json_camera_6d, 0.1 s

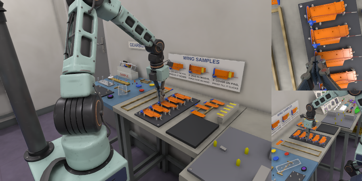R 134 40 905, 17 85 49, 72 23 -66, 0. Base. Camera 423, -7 -92 -38
{"arm": {"position": [0.134, 0.040, 0.905], "rotation": [0.675, -0.466, 0.571, 0.717, 0.232, -0.658], "gripper": 0.000}, "base": [0.000, 0.000, 0.000]}

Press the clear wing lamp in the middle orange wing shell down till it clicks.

{"arm": {"position": [0.133, 0.039, 0.904], "rotation": [0.688, -0.476, 0.548, 0.697, 0.223, -0.681], "gripper": 0.015}, "base": [0.000, 0.000, 0.000]}
